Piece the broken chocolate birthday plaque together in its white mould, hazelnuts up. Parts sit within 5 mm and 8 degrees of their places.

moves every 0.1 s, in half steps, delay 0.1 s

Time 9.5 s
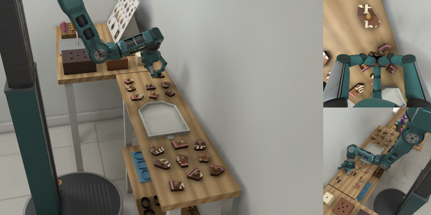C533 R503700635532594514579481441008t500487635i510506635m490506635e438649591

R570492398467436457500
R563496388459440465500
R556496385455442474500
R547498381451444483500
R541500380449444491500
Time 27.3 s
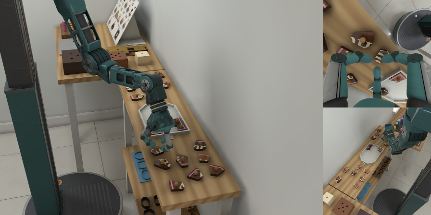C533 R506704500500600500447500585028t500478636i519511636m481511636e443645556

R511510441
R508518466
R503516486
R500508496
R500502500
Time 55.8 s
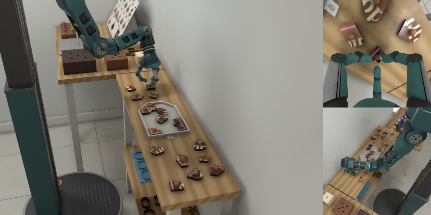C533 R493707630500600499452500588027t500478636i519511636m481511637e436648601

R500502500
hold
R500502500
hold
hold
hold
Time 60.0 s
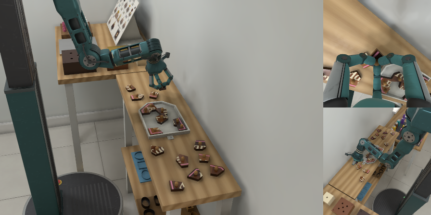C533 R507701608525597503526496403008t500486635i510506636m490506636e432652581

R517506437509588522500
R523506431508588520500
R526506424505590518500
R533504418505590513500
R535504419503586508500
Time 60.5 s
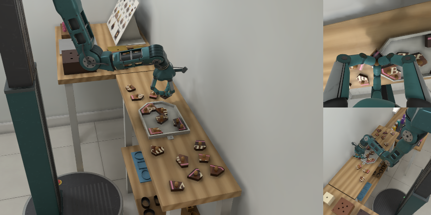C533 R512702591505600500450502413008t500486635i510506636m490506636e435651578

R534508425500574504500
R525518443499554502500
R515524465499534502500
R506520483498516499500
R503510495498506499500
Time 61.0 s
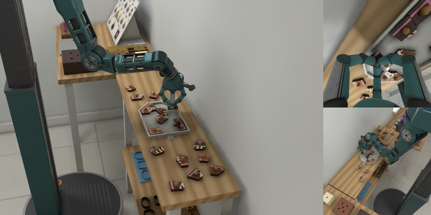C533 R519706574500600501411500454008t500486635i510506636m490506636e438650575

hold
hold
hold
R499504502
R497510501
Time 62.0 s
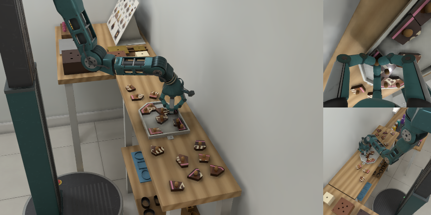C533 R519711574500600500410500456008t500486635i510506636m490506636e438650575

R500502500
hold
Ri494495495m506496495
Rt500503498i495496497m505497497
R500502500t500501499i498499499m502499499
Rt500499500i501500500m499500500
R500500500t500499500i501501500m499501500
R500498500t500498500i502501500m498501500
R500492500t500497500i502501500m498501500
R500486500t500494500i506503500m494504500
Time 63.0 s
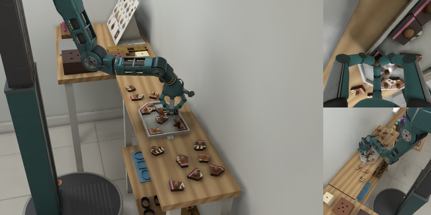C533 R519712574500600500410500456012t500485636i512507636m488507636e438650575

R502472496t500494500i507504500m493504500
R503462488500502500500
R512468457500506500500
R520484427500508500500i501501501
R523494416500510500500t500500501
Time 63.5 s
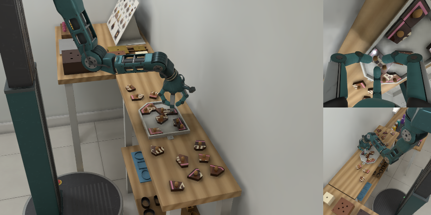C533 R520705570500600500409500458027t500478636i519511636m481511636e439650574

R522498424499510502500
R514506444
R508512466500504500500
R503512486
hold
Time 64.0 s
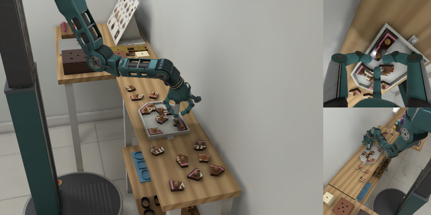C533 R524706554500600500407500464028t500478637i519511637m481511636e445647568

R500502500
R502502501
hold
hold
hold
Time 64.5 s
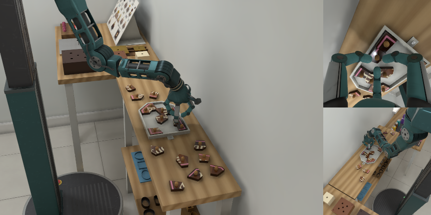C533 R524707553500600500407500464028t500478637i519511637m481511636e445647568

R498510499t500503500i497498500m502499501
R498518499t500509500i492496500m507496501
R498524499t500501499i498499499m501499499
R500522500t500505497i492496495m508496495
R500516500t500503500i497498500m503498500
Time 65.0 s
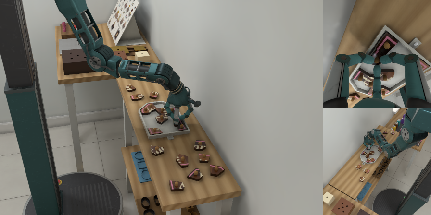C533 R524710553500600500407500464018t500482636i515509636m485509636e445647568

R500508500t500503501i497498501
Rt500503501i498499502m502499502
Rt500501498i496498497m503498497
R500502500t500506495i490494492m509495492
R500500500t500509493i487492488m513493489
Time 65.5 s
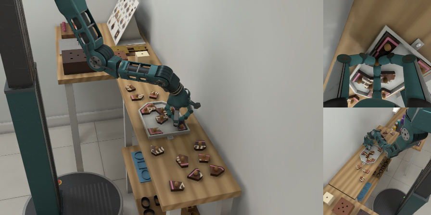C533 R524712553500600500407500464010t500486635i511506635m489507635e446646568

R500486500t500508495i489494491m511494492
R500474500t500507496m510494493
R502474501i490494492
R504480502500498500500t500506496m509495493
R505490503
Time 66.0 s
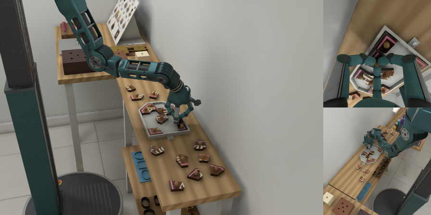C533 R524708553500600500407500464008t500487634i510506635m489506635e445647568

R505498503500498500500i491495493m509495494
R504502502
Rt500505497
hold
hold
R501504498500496500500m508495495
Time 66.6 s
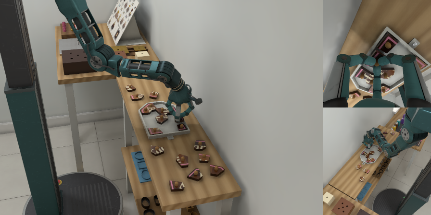C533 R525707554500600500407500463008t500487634i510506635m489506635e446646568

R502510496500494500500
R501516498
R500518500
R499518502
R500514500m507496495
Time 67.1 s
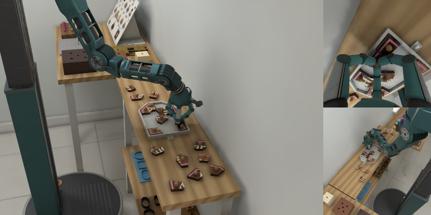C533 R525710553500600500408500461008t500487634i510506635m489506635e447646567

hold
R500502500
R500500500
hold
Rt500503498i493496494m505497496
Rt500501499i498499498m502499499
R500502500t500499500i501500500m499500500
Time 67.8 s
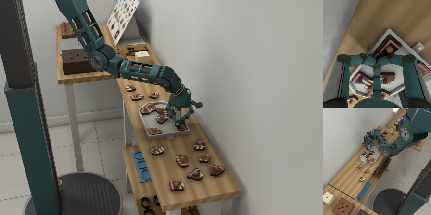C533 R525712553500600500408500461008t500487635i510506635m489506635e447646567

R500500500t500499500i501501500
R500496500t500498500i502501500m498501500
R500492500t500498500i502501500m498501500
R499484502t500494500i506503500m494503500
R497464505500496500500t500494501i506504501m494504501
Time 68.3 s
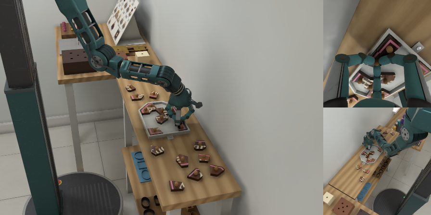C533 R525711553500600500408500461013t500484635i512507635m487507635e447646567

R492448516500486500500
R476450549499458497500i503502501
R462466582496428494500
R459480598494412490500
R467486600492408485500
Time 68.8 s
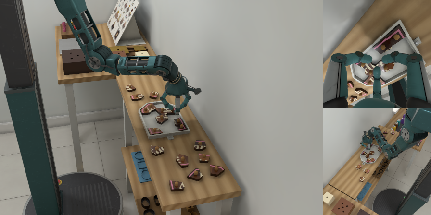C533 R521701562502600499422501438026t500478636i519511636m482511636e443648570

R477488593489406481500
R485490586488408479500
R493488579485410475500
R497488574482412473500
R503488571479412470500
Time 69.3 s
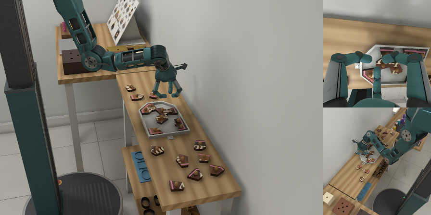C533 R516698585522598497491499400027t500478636i519511636m481511636e437650576

R505488567477414469500
R504488564475414470500
R503488562472416471500
R503490557470416470500
R502488555468418469500
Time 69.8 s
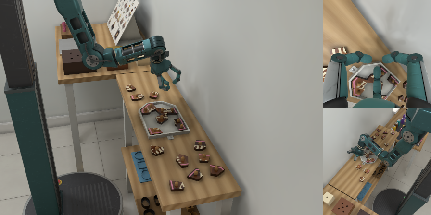C533 R518694602547588503558471424027t500478636i519511636m481511636e436651581

R497490552466418470500
R493490550462418473500
R493490550459418474500
R496488549459418475500
R494490548456420476500
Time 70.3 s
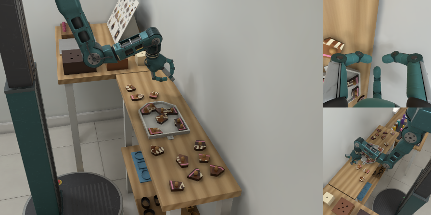C533 R517692616561577518579439493027t500478636i519511636m481511636e434651586

R495490547454420480500
R492492547452420484500
R493492546453420486500
R491494547452420490500
R490492544450420493500
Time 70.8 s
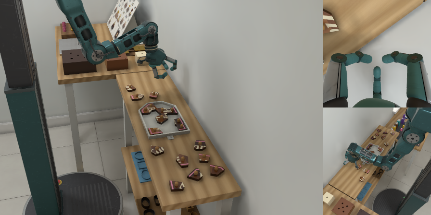C533 R516689628556577530546440566027t500478636i519511636m481511636e435650592

R486494542450420498500
R483494539451420505500
R473498532451422514500
R467498522449424522500
R458502504452436530500
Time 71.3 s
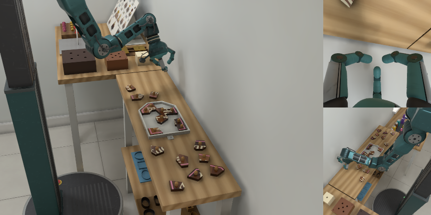C533 R511688638534590526485477596027t500478636i519511636m481511636e439647600

R454502489457448534500
R460504485466460533500
R472502489477472524500
R485502495487484514500
hold
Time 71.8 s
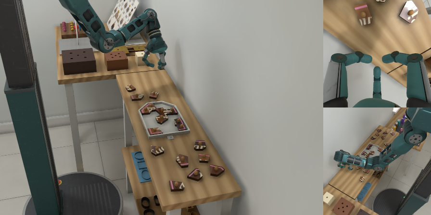C533 R501689636502600502448499585027t500478636i519511636m481511636e442644607

hold
B499500500
B492500500
B479500500
B463500503
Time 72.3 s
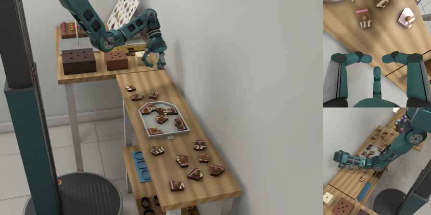C533 R500689635500600500446500584027t500478636i519511636m481511636e442643607

B450499509
B442499510
B439498509
B440498507
B446498505
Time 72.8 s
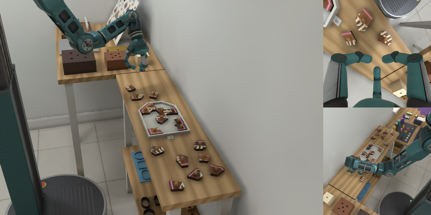C533 R475689628500600500446500584027t500478636i519511636m481511636e418643600

B457498503
B470498502
B486498500
B497498493
B502498482
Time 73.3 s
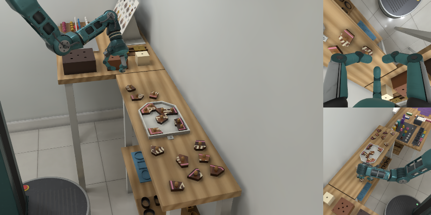C533 R455688624501600500445500583027t500478636i519511636m481511636e398643595

B501498468
R502500496 B500498456
B500498445
B500498436
B499498428
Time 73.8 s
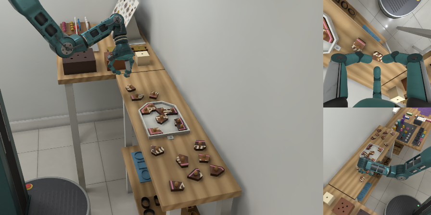C533 R463689612500600500455500589027t500478636i519511636m481511636e403644590

R504502500 B499498423
R504502500500502500500 B500498419
R501500498 B500498418
B500498419
B500498421
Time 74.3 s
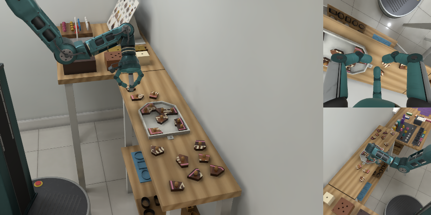C533 R473689579500600500481500598027t500478636i519511636m481511636e408643574

B500498426
B499498434
B499498443
R499500502 B499498452
R499500502 B499498465
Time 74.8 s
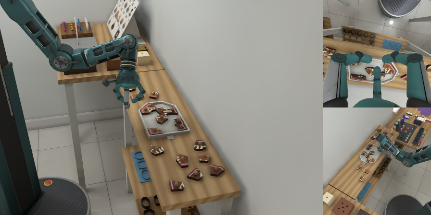C533 R473689548500600500507500600027t500478636i519511636m481511636e410643559

B499498478
R501500503500498500500 B500498489
B506498493
R501500503 B517498489
B531498484
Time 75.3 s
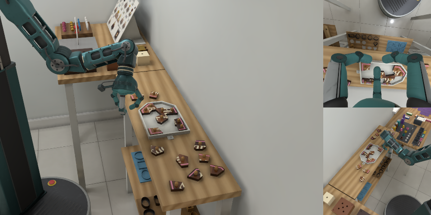C533 R472689538500600500514500599027t500478636i519511636m481511636e410644554

B543498484
B554498480
B562498472
B567498467
B568499464
